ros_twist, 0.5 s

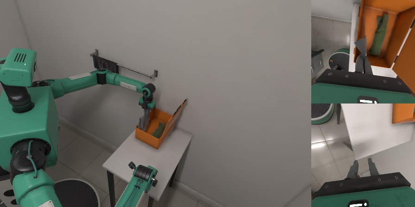R 555 -314 161, 33 27 -90, 69 59 43, 31. L 687 148 205, 0 0 -100, 62 -78 0, 3. Base. Camera 312 -755 1063, 35 71 -61, 93 -36 10

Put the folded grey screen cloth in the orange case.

right_twist: {linear: {x: 0.000, y: 0.000, z: 0.000}, angular: {x: 0.00, y: 0.00, z: 0.00}}
right_gripper: {position: 0.031}
left_twist: {linear: {x: -0.012, y: 0.014, z: -0.105}, angular: {x: -0.02, y: 0.01, z: -0.02}}
left_gripper: {position: 0.004}
cmd_vel: {linear: {x: 0.000, y: 0.000}, angular: {z: 0.000}}
